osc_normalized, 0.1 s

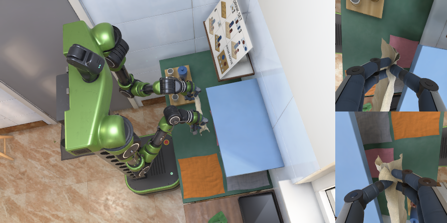R 424 -90 377, 29 -1 -96, -96 5 -29, 0, tips 0 -5 141, 12 8 145, -12 7 145. L 424 87 376, 29 3 -96, 95 10 29, 0, tips 0 6 141, 12 -8 145, -12 -9 145. Base. Camera 350 -612 1825, -6 40 -91, 98 -16 -13

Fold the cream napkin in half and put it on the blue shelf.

[0.031, 0.000, 0.097, -0.001, -0.019, 0.000, 1.00, 0.000, 0.000, 0.000, 0.000, 0.000, 0.000, 0.000, 0.000, 0.000, 0.035, -0.005, 0.099, 0.001, -0.023, 0.000, 1.00, 0.000, 0.000, 0.000, 0.000, 0.000, 0.000, 0.000, 0.000, 0.000, 0.000, 0.000, 0.000]
